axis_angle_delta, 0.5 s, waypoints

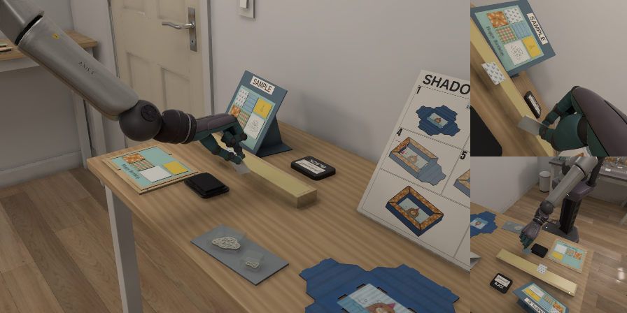R 665 233 83, 58 -11 -80, 72 52 45, 0, tips 16 39 124, 16 52 126, 6 44 67, -10 42 59, -22 41 54. Base. Camera 421 -691 533, 23 88 -43, 97 -26 -2

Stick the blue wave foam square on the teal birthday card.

position: -8.6 10.6 -1.0; rotation: 0.97 0.08 -0.22 18.2; thumb: 0.1 0.3 -0.1; index: 0.0 -0.4 -0.1; middle: 0.0 0.0 0.0; ring: 0.0 -0.1 0.1; little: 0.0 -0.1 0.1
base: 0.0 0.0 0.0
